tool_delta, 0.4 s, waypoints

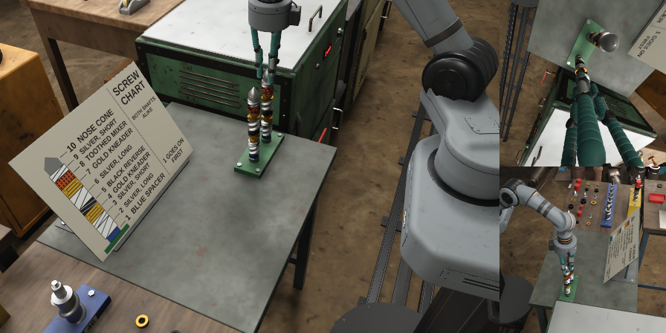R 43 594 945, 0 100 -1, -68 -1 -73, 26. Base. Camera 841, 0 70 71, 100 1 0

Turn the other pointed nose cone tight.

R500500501500500500511
